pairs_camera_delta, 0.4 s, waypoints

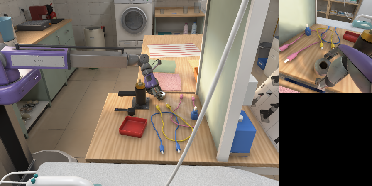R 122 8 1257, 51 77 38, -13 51 -85, 70, tips 15 5 122, 24 90 123, 6 90 123, -8 31 75, -18 31 67. Base. Camera 670, -3 -86 -51

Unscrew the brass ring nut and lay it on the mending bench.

position x=+0 y=-7 z=-5 grip=+1 thumb thumb_x=+0 thumb_y=+0 thumb_z=+0 index index_x=+0 index_y=+0 index_z=+0 middle middle_x=+0 middle_y=+0 middle_z=+0 ring ring_x=+0 ring_y=+0 ring_z=+2 little little_x=+0 little_y=+1 little_z=+2 | base forward=+0 left=+0 turn_left=+0.0
